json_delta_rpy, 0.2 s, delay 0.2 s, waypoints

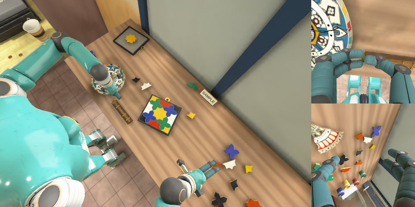R 477 -517 997, 54 -36 -76, 83 10 55, 96, tips 0 -59 145, 12 58 146, -12 51 146. L 406 75 879, 0 -1 -100, 9 -100 1, 0, tips 0 10 129, 12 -7 130, -12 -7 130. Base. Camera 389 -332 1636, 19 26 -94, 76 -65 -3

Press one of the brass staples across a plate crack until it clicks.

{"right": {"position": {"x": 0.0, "y": -0.2, "z": -0.2}, "thumb": {"thumb_x": 0.0, "thumb_y": 0.3, "thumb_z": 0.0}, "index": {"index_x": 0.0, "index_y": -0.3, "index_z": 0.2}, "middle": {"middle_x": 0.0, "middle_y": -0.3, "middle_z": 0.0}}, "left": {"position": {"x": 21.9, "y": 47.6, "z": -3.0}, "rotation": {"roll": 0.0, "pitch": 0.0, "yaw": 3.0}, "thumb": {"thumb_x": 0.0, "thumb_y": -2.9, "thumb_z": -1.5}, "index": {"index_x": 0.0, "index_y": 1.8, "index_z": -1.3}, "middle": {"middle_x": 0.0, "middle_y": 1.9, "middle_z": -1.3}}, "base": {"forward": 0.4, "left": -0.1, "turn_left": 0.0}}
